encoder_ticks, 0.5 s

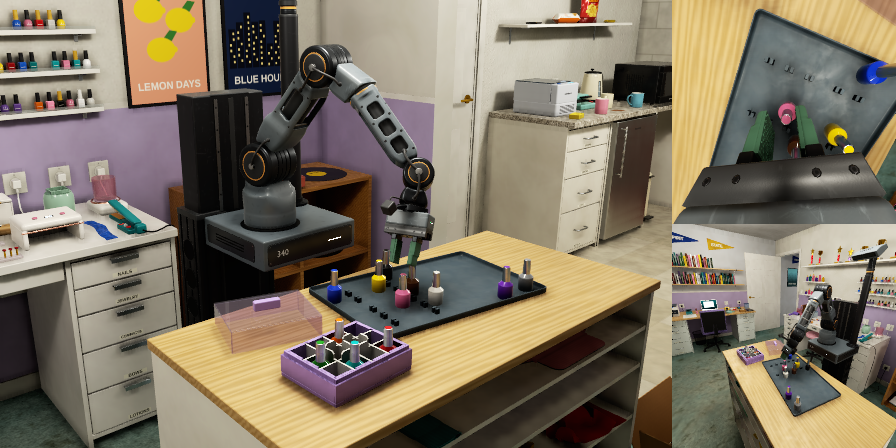R joints -13 31 108 -38 44 -71, 522 29 116, 17 -40 -90, -92 -40 0, 29. Torso joints 577. Base. Camera 1461 -971 622, -72 62 -30, 65 76 0
1895,2396,3272,1615,2545,1236,29,577,0,0,2048

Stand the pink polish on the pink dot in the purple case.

1894,2408,3273,1613,2533,1244,29,577,0,0,2048
